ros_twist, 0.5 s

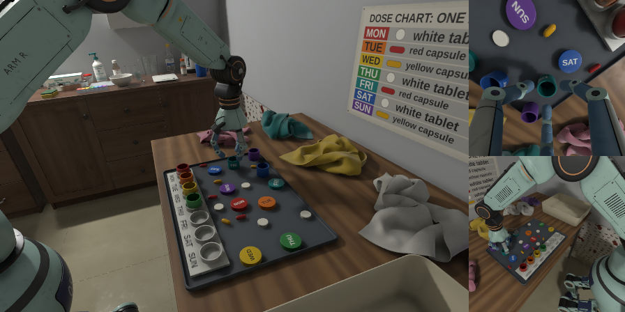R 539 99 838, -1 0 -100, 0 100 0, 47, tips 0 -32 147, 28 16 147, -27 15 146. Camera 157 -511 1220, 47 74 -48, 83 -56 -6

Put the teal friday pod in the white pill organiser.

twist: {linear: {x: -0.001, y: 0.000, z: -0.024}, angular: {x: 0.00, y: 0.00, z: 0.00}}
gripper: {position: 0.048}
thumb: {thumb_x: 0.000, thumb_y: 0.000, thumb_z: 0.000}
index: {index_x: 0.000, index_y: 0.000, index_z: 0.000}
middle: {middle_x: 0.000, middle_y: 0.000, middle_z: 0.000}
